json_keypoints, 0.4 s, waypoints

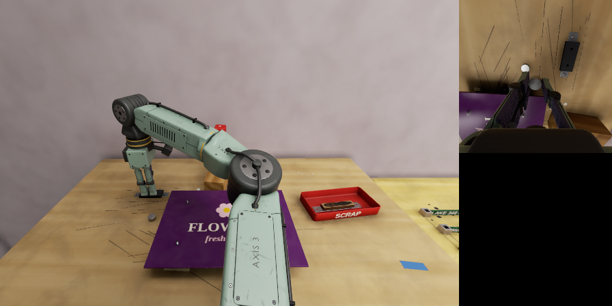R 775 239 108, 0 0 -100, 100 6 0, 23. Base. Camera 247 -1 513, 88 -1 -48, -1 -100 0
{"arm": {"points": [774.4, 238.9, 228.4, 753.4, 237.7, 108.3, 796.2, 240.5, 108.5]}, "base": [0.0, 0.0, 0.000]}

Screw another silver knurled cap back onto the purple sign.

{"arm": {"points": [761.7, 172.9, 230.6, 749.6, 161.9, 110.7, 771.8, 184.8, 110.6]}, "base": [0.2, -0.1, 0.000]}
